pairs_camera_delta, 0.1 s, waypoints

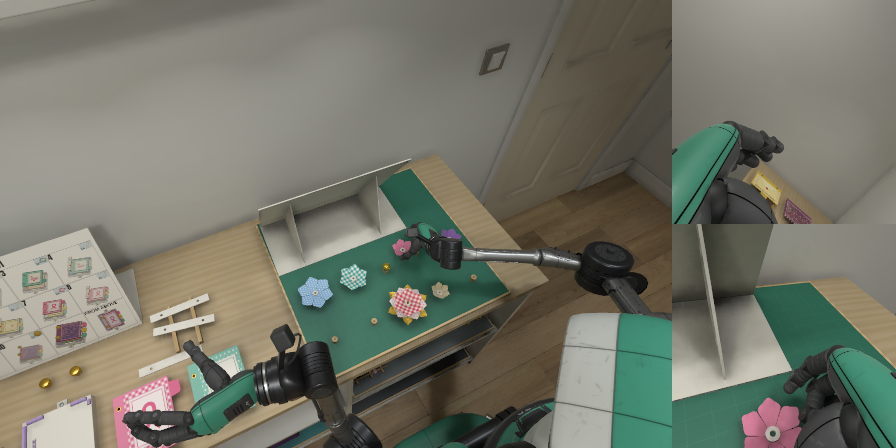R 205 62 1141, -44 41 80, 27 -79 55, 46, tips 15 5 124, 15 88 125, 6 44 74, -10 40 67, -22 39 60. L -249 228 561, -91 -21 36, 41 -64 65, 96, tips 15 12 123, 21 -106 124, 4 -106 125, -13 -107 122, -28 -104 102. Base. Camera 1829, -2 -59 -81

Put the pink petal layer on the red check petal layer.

R: position x=-2 y=+7 z=+10 rotation rx=+0.1 ry=-0.1 rz=+0.1 grip=-3 thumb thumb_x=+0 thumb_y=+3 thumb_z=+0 index index_x=+0 index_y=-4 index_z=+0 middle middle_x=+0 middle_y=+0 middle_z=+0 ring ring_x=+0 ring_y=+0 ring_z=-1 little little_x=+0 little_y=+0 little_z=+0 | L: position x=+0 y=+0 z=+0 rotation rx=+0.0 ry=+0.0 rz=+0.0 | base forward=+0 left=+0 turn_left=+0.0
